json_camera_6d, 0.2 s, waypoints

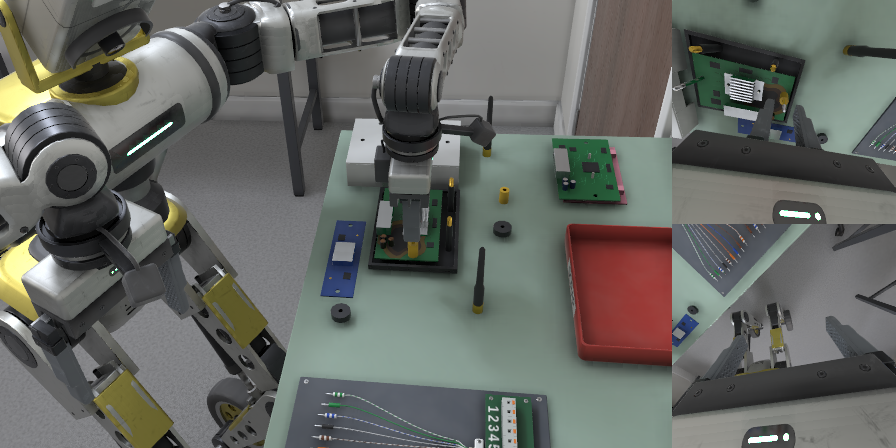R -186 106 678, 7 75 66, -56 58 -59, 110. L 100 -1 980, 8 75 66, -15 66 -74, 28. Base. Camera 725, -7 -75 -66
{"right": {"position": [-0.186, 0.106, 0.678], "rotation": [0.824, 0.327, -0.462, -0.562, 0.575, -0.594], "gripper": 0.110}, "left": {"position": [0.100, -0.001, 0.980], "rotation": [0.987, 0.040, -0.158, -0.145, 0.662, -0.735], "gripper": 0.028}, "base": [0.000, 0.000, 0.000]}

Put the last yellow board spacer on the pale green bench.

{"right": {"position": [-0.186, 0.106, 0.678], "rotation": [0.824, 0.327, -0.462, -0.562, 0.575, -0.594], "gripper": 0.110}, "left": {"position": [0.102, 0.017, 0.997], "rotation": [0.986, 0.040, -0.159, -0.145, 0.662, -0.735], "gripper": 0.028}, "base": [0.000, 0.000, 0.000]}
